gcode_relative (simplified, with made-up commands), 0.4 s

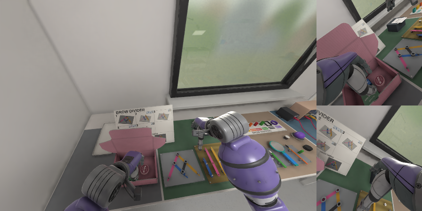R 453 -166 210, 0 0 -100, 100 0 0, 96, tips 15 -12 123, 21 106 124, 4 106 125, -13 107 122. L 331 95 127, 1 -7 -100, -99 16 -2, 37, tips 15 -21 125, 21 -73 126, 4 -73 125, -12 -74 122. Base. Camera 157 5 635, 77 3 -64, 3 -100 0

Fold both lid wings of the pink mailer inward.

T2 G91 G1 X0.0 Y0.0 Z0.0 A0.0 B0.0 C0.0 S37.3
M100 (base) -88.2 -44.5 9.6
